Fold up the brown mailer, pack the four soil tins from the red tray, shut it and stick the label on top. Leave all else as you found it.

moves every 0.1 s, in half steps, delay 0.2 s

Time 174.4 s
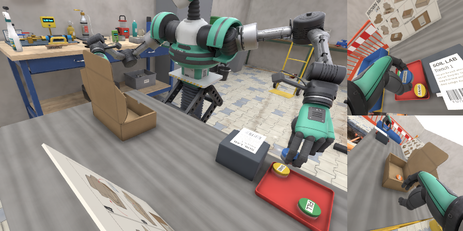C529 R428574451513595472539469413029t515524624i523569626m506569625r490540566l479539559e430571557 L578575343500600501549499587038t515479624i523427625m506426625r490458556l478458551e625504437

L384486572500550504500
L384494574500548502500
L384498572500548502500
L386502574500548502500
L386502574500548502500
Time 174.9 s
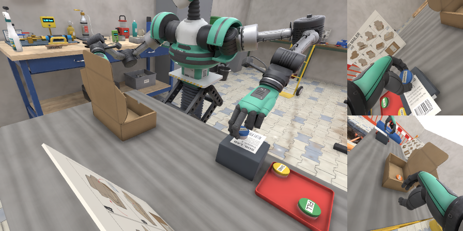C529 R428574451513595472539469413029t515524624i523569626m506569625r490540566l479539559e430571557 L549571361499600500581501559038t515479624i523427625m506426625r490458556l478458551e625506436

L386504576500546502500
L386506576500546502500
L388506576500546500500
L388506574500546500500
L388506574500546500500
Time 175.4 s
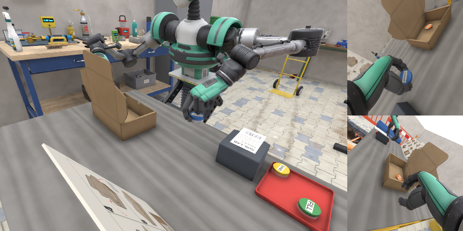C529 R428574451513595472539470413029t515524624i523569626m506569625r490540566l479539559e430571557 L520572380498600501598502520038t515479624i523427625m506426625r490457556l478458551e619515426

L388506574500546500500
L388502574500544500500
L388502574500544500500e391566454
L386502574500544500500e379552461
L386504576500544500500e371542471
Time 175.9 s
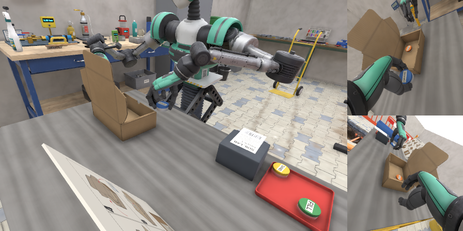C529 R428574451513595472539470413029t515524624i523569626m506569625r490540566l479539559e430571557 L491573399499600501598501480037t515479624i523427625m506426625r490457556l478458551e599534410

L386504576500544500500
L390502572500544500500
L403502566500538500500
L421502554500532500500
L453502531500518500500
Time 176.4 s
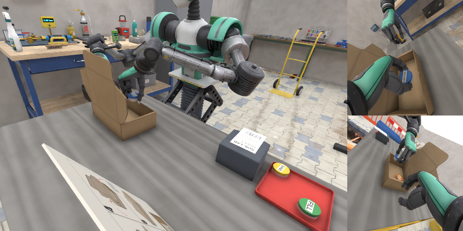C529 R427574451513595472539470413029t515524624i523569626m506569625r490540566l479539559e430571557 L463574418501600502582500443037t515479624i523427625m506426625r490457556l478458551e565545404

L484500512
L500498500500500502500
hold
L502498500
L502504500
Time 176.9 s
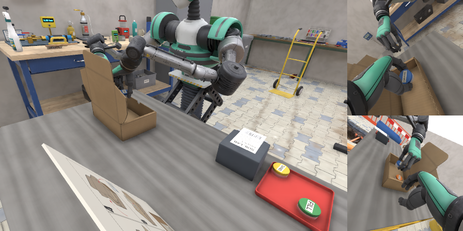C529 R428574451513595472539469413029t515524624i523569626m506569625r490540566l479539559e430571557 L454575424501600502575500434037t515479624i523427625m506426625r490457556l478458551e551546405

L502534502
L502566502
L502584502e512526508
L500580500e510524508
L500564500e506520506
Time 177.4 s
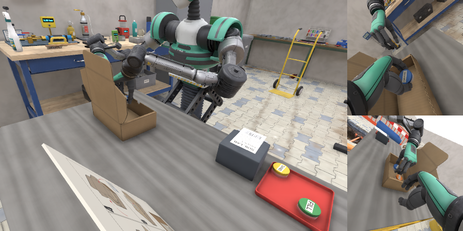C529 R428574451513595472539469413029t515524624i523569626m506569625r490540566l479539559e430571557 L455584424501600502575500434037t515479624i523427625m506426625r490457556l478458551e552549406

L502546502t500488498m500505499r500499500
L502522502
hold
L500498500
hold
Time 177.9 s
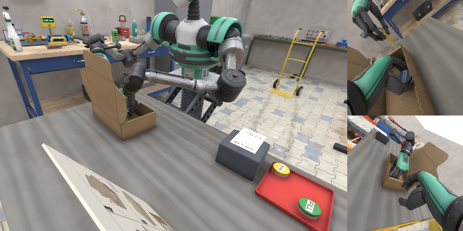C529 R427574451513595472539469413029t515524624i523569626m506569625r490540566l479539559e430571557 L455596424501600502575500434037t515479624i523427625m506426625r490457556l478458551e554554408

Lt500492498i500505499m500504499
Lt500497500i500502500m500501500
Lt500501500i500499500m500499500
Lt500501500i500498500
Lt500501500i500498500m500498500
Lt500502500i500497500m500497500
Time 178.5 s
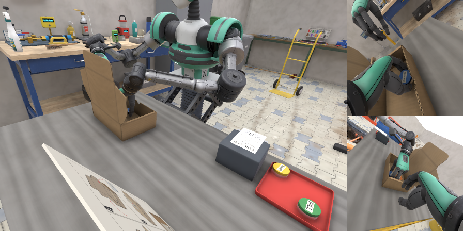C529 R428574451513595472539469413029t515524624i523569626m506569625r490540566l479539559e430571557 L455596424501600502575500434040t515481625i524426626m506425625r490457556l478458551e554554408

Lt500506500i500495500m500494500r500501501l500501501
Lt500510500i500491500m500491500r500501502
Li500493500m500494500r500502506l501502505
Lt501504500r500501504l501501503
Lr500501507l501501506
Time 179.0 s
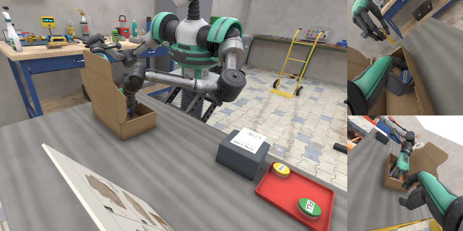C529 R428574451513595472539469413029t515524624i523569626m506569625r490540566l479539559e430571557 L455596424501600502575500434056t514489625i524417626m506417626r490458557l478459552e554554408

Lr500501505
L500494500r500501503l500501504
L500458500r500500501
L500420498r500500501
L510406490500496500500
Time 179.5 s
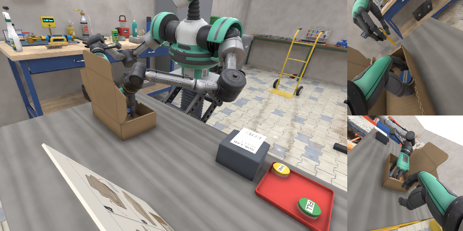C529 R428574451513595472539469413029t515524624i523569626m506569625r490540566l479539559e430571557 L455595424501600502575500434060t515491625i524415626m506416625r490460565l479461559e554554408

L526420479500490498500
L559446453502480498500
L588472428502470498500e598476488
L608488414502464496500e618472494
L610488414500462496500
